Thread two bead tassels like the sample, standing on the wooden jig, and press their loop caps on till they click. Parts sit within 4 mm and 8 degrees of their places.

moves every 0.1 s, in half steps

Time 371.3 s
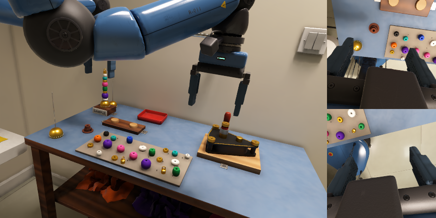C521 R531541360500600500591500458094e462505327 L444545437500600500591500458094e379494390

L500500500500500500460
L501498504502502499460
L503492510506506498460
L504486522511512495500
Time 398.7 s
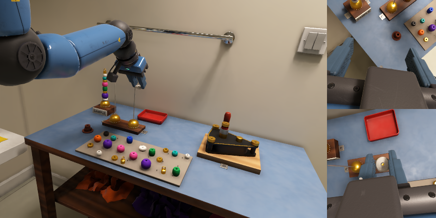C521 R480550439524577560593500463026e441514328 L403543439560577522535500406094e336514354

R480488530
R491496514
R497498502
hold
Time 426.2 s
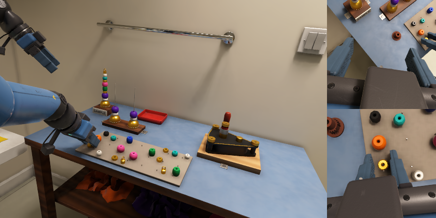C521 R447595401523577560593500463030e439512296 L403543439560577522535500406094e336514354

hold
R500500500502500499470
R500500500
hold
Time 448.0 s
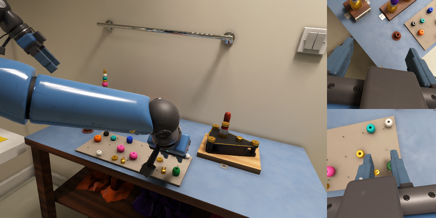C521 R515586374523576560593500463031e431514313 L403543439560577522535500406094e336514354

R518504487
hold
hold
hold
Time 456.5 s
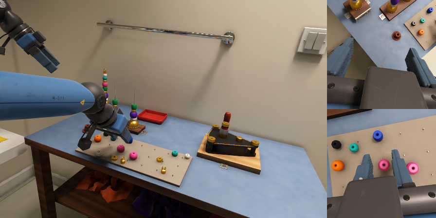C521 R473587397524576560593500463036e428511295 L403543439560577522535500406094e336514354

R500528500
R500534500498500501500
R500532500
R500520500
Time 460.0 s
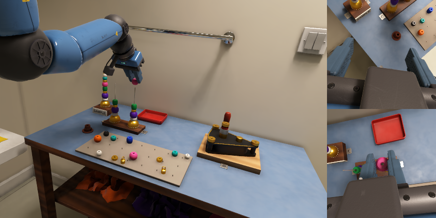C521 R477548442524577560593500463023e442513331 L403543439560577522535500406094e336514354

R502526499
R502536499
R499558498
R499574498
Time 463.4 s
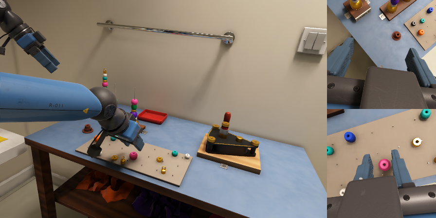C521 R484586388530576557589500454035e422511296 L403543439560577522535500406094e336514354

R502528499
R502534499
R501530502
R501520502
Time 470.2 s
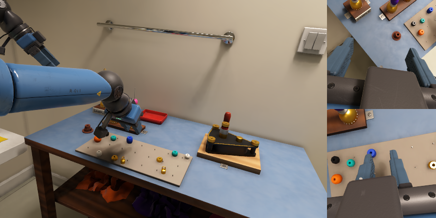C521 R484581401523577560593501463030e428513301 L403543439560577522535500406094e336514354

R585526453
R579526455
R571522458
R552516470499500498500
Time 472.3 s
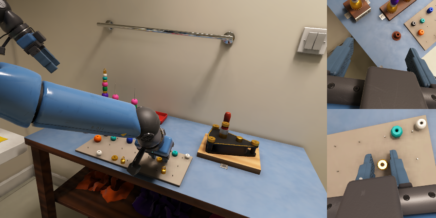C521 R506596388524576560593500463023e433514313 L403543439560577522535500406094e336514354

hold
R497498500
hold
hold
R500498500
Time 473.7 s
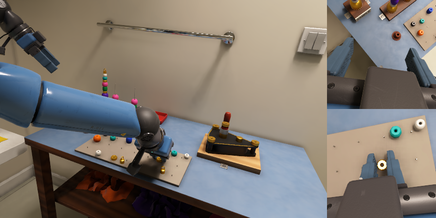C521 R505595388524577560593500463020e433514313 L403543439560577522535500406094e336514354

hold
hold
hold
hold
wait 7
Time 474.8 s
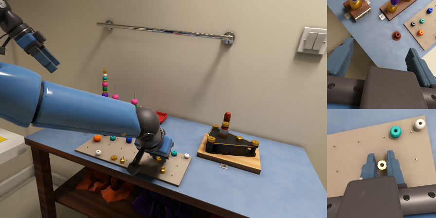C521 R505595388524577560593500463020e433514313 L403543439560577522535500406094e336514354

hold
hold
hold
hold
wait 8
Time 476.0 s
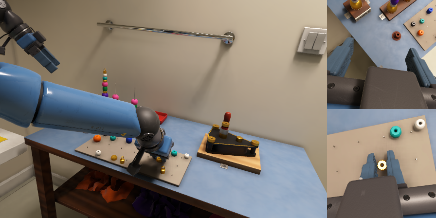C521 R506595388524577560593500463020e433514313 L403543439560577522535500406094e336514354

hold
hold
hold
hold
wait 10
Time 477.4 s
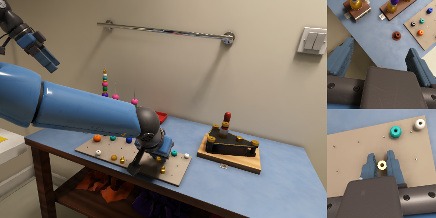C521 R506595388524577560593500463020e433514313 L403543439560577522535500406094e336514354

R496486505
R492470516
R480452534
R470438554500500500500
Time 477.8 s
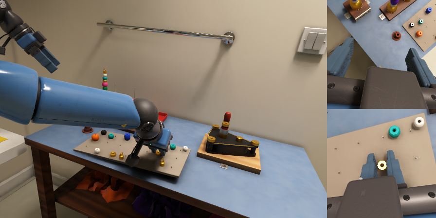C521 R504590392524577560593500463020e432514311 L403543439560577522535500406094e336514354

R464430566
R460430574
R459432577
R461432575
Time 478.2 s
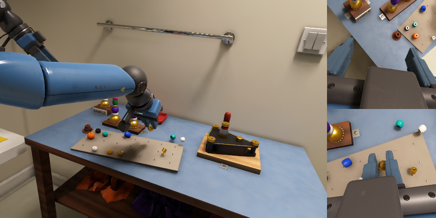C521 R495574408524577559593499463017e434514311 L403543439560577523535500406094e336514354

R462432577
R460434578
R458436578
R458438578
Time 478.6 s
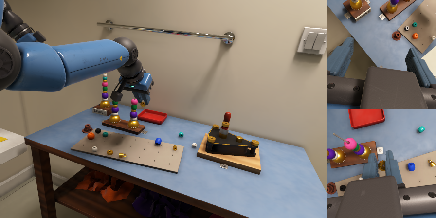C521 R486560425524577560593500463017e438514318 L403543439560577522535500406094e336514354

R460444578
R463452571
R473470554
R481486536
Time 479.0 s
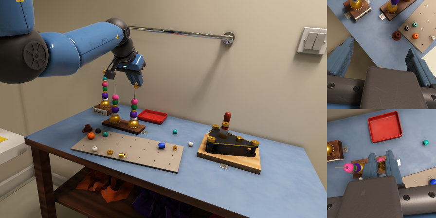C521 R478550440524577559593500463017e442513329 L403543439560577522535500406094e336514354

R492494516
hold
hold
R500500500
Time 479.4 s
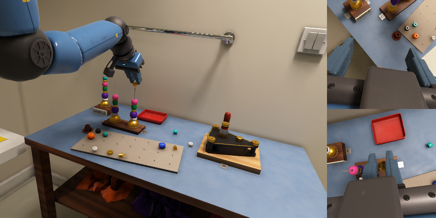C521 R477549443524577560593500463017e442513331 L403543439560577522535500406094e336514354

hold
R502498499
R509496496
R523506491
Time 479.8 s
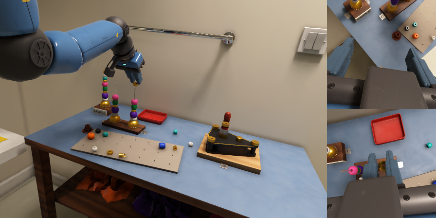C521 R478549442524577560593500463017e442513331 L403543439560577522535500406094e336514354

R539524486
R553544481
R562558477
R564566476
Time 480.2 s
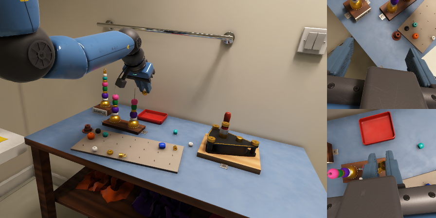C521 R489558438523577560593500463017e444513330 L403543439560577522535500406094e336514354

R561570478
R553576481
R544582483
R532582486
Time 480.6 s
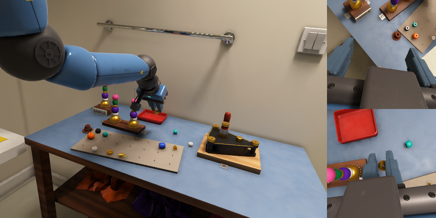C521 R501575434523577560593500463017e447512332 L403543439560577522535500406094e336514354

R521578492
R511564495
R505542496
R500528497
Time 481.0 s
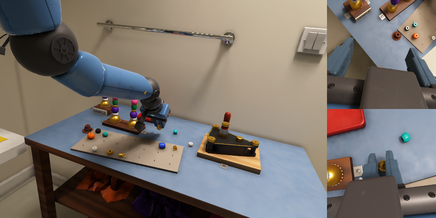C521 R504589433524577560593500463017e451511337 L403543439560577522535500406094e336514354

R500522500
R500520500
R500520500
R500518500
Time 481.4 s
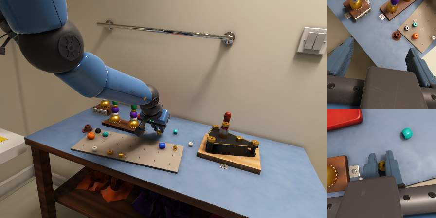C521 R504594433524577560593500463017e452510339 L403543439560577522535500406094e336514354

R500510500
R499504498500500500515
hold
hold
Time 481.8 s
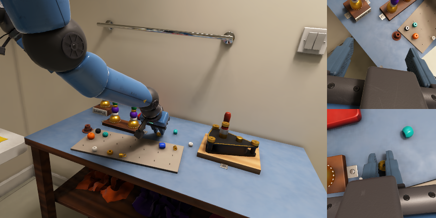C521 R504596433524577560593500463018e453510340 L403543439560577522535500406094e336514354

R500500500
hold
hold
hold
hold
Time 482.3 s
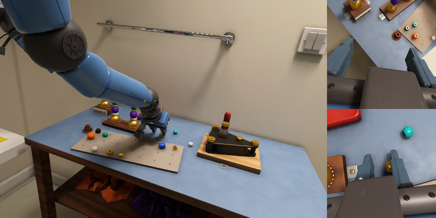C521 R504596433524577560593500463032e453510340 L403543439560577522535500406094e336514354

R496492495500498500500
R495488489500496500500
R491492491
R488496501
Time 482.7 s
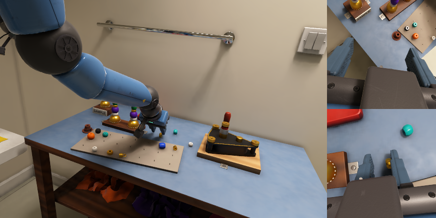C521 R503594432523577560594500465032e452511337 L403543439560577522535500406094e336514354

R485500503
R486500505
R492498503
R498496501
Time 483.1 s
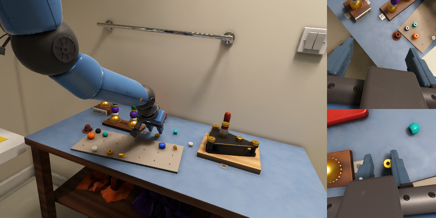C521 R501594432523577560594500465032e450511337 L403543439560577522535500406094e336514354

R508496497
R514496495
R510496497
R504498499
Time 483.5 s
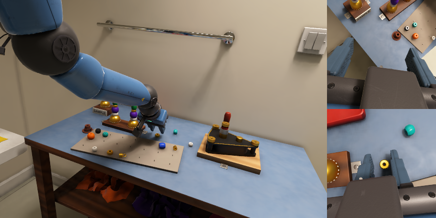C521 R503593432523577560594500465032e451511337 L403543439560577522535500406094e336514354

hold
hold
R500508500
R502514499
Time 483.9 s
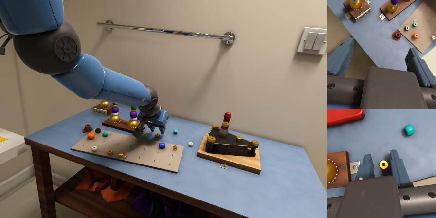C521 R503594432523577560594500465032e451511337 L403543439560577522535500406094e336514354

R502516499
R500514500
R500510500
R501506502
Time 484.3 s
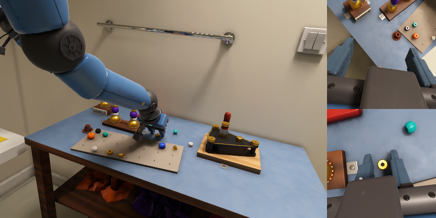C521 R503597432523577560594500465032e453510339 L403543439560577522535500406094e336514354

R500502500
hold
hold
R500500500500500500468
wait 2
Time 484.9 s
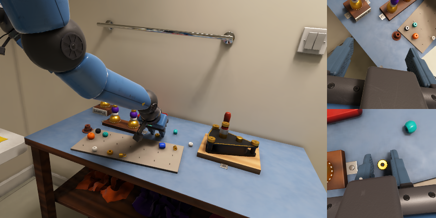C521 R503597432523577560594500465032e453510340 L403543439560577522535500406094e336514354

hold
hold
hold
hold
hold
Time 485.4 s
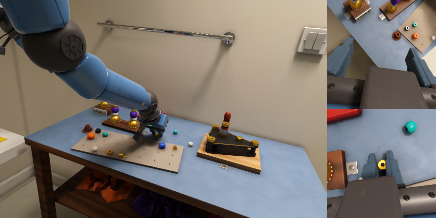C521 R503597432523577560594500465018e453510340 L403543439560577522535500406094e336514354

R496488501
R492472503
R485448506
R477426509
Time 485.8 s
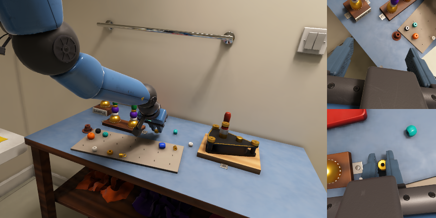C521 R501591433523577560594500465018e450511336 L403543439560577522535500406094e336514354

R473412510
R473406510500502500500
R471406514
R467408516
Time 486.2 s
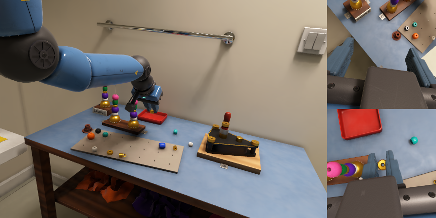C521 R495571435523577560593500464018e445513330 L403543439560577522535500406094e336514354

R461410518
R453416520
R445432523
R442450525500502500500
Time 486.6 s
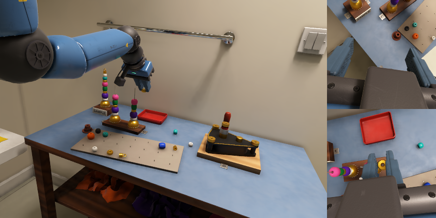C521 R485553439524577560593500464018e443513330 L403543439560577522535500406094e336514354

R452470523
R468488514
R485498506
R497500502
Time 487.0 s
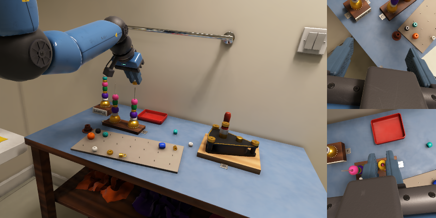C521 R477549443524577559593500463018e442513331 L403543439560577522535500406094e336514354

hold
hold
R500508500
R500516500
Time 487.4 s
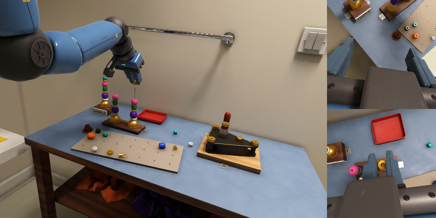C521 R477550443524577559593500463018e442513331 L403543439560577522535500406094e336514354

R502522499
R502526499
R500540500
R500552500
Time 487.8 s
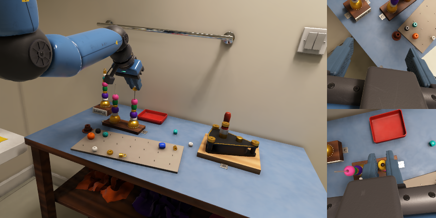C521 R477556443524577559593500463018e442513331 L403543439560577522535500406094e336514354

R500544500
R500530500
R499516498
R499506498500498500512
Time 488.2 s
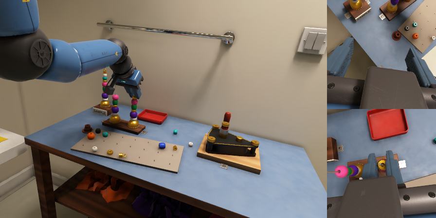C521 R477564443524577559593500463018e442513331 L403543439560577522535500406094e336514354

hold
R500500500
hold
hold
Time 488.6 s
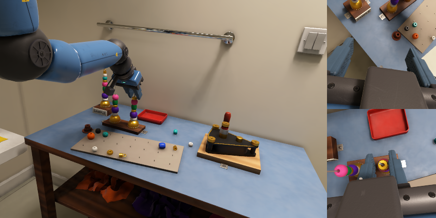C521 R477564443523577560593500464030e442513331 L403543439560577522535500406094e336514354

hold
hold
hold
R496500488
R491504474
